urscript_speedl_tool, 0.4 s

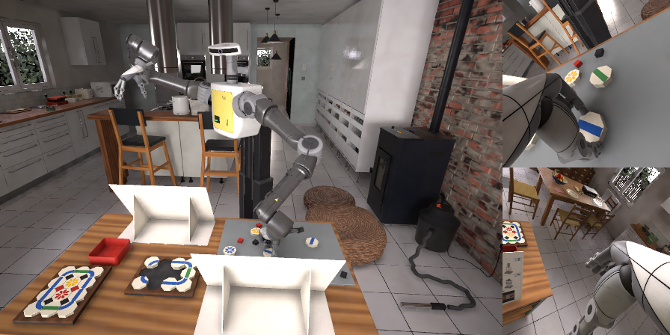R -572 165 1333, 0 100 0, -80 0 -60, 104, tips 9 -10 133, 25 112 135, 7 113 135, -11 113 131. L 84 731 902, -1 100 2, 32 2 -95, 31, tips 13 -17 134, 16 -80 135, 7 -47 76, -11 -43 68. Base. Camera 1609, 0 37 93, 100 -1 0

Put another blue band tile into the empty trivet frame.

speedl(in_tool([0.000, -0.001, 0.000, 0.00, 0.00, 0.00]), a=5) # right
rq_move(0) # right
set_thumb([0.000, 0.000, 0.000]) # right
set_index([0.000, 0.000, 0.000]) # right
set_middle([0.000, 0.000, 0.000]) # right
set_ring([0.000, 0.000, 0.000]) # right
speedl(in_tool([-0.093, -0.018, -0.082, 0.01, -0.01, -0.11]), a=5) # left
rq_move(216) # left
set_thumb([0.000, 0.000, 0.000]) # left
set_index([0.000, 0.000, 0.000]) # left
set_middle([0.000, 0.000, -0.012]) # left
set_ring([0.000, -0.003, -0.010]) # left
set_base([0.000, 0.000, 0.000])
